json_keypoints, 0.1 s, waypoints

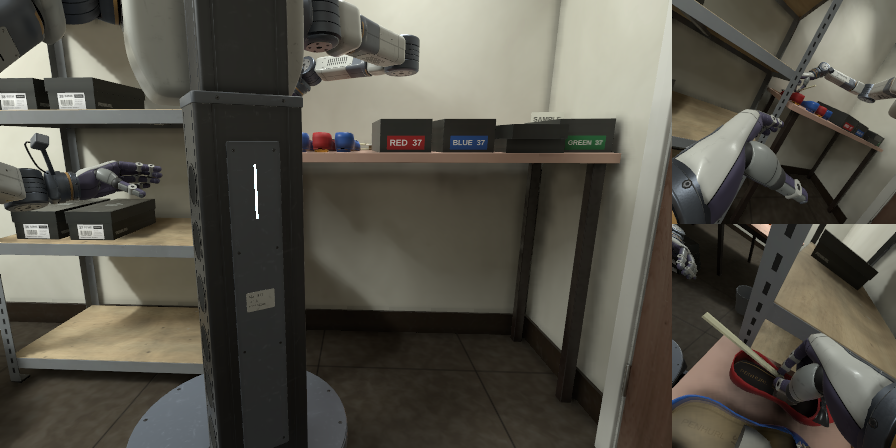R 492 -279 887, -10 10 -99, 55 84 3, 0, tips 15 38 124, 16 55 126, 7 45 63, -10 43 56, -22 42 51. L 237 123 764, -30 -93 -23, -87 36 -34, 96, tips 15 12 123, 21 -106 124, 4 -106 125, -13 -107 122, -28 -104 102. Base. Camera -727 171 854, 85 -47 -21, -49 -87 0
{"right": {"points": [504.4, -291.9, 1006.1, 486.6, -287.8, 887.1, 497.6, -271.1, 887.7], "thumb": [15.2, 37.9, 124.0], "index": [16.3, 54.9, 125.6], "middle": [6.6, 45.0, 63.0], "ring": [-10.4, 43.4, 55.6], "little": [-21.9, 41.6, 50.7]}, "left": {"points": [272.9, 233.6, 792.5, 186.9, 143.7, 744.8, 287.6, 101.4, 784.0], "thumb": [15.0, 12.0, 123.1], "index": [21.1, -105.7, 124.2], "middle": [4.0, -106.2, 125.3], "ring": [-12.5, -106.9, 121.5], "little": [-28.1, -104.4, 102.2]}, "base": [0.0, 0.0, 0.000]}

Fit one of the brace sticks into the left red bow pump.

{"right": {"points": [504.4, -290.2, 996.6, 486.2, -286.7, 877.6, 497.2, -270.0, 878.1], "thumb": [15.9, 47.0, 121.1], "index": [18.2, 45.6, 121.6], "middle": [6.6, 45.0, 63.3], "ring": [-10.7, 43.7, 55.3], "little": [-21.4, 41.5, 50.7]}, "left": {"points": [273.0, 233.6, 791.6, 186.9, 143.7, 743.9, 287.6, 101.4, 783.1]}}
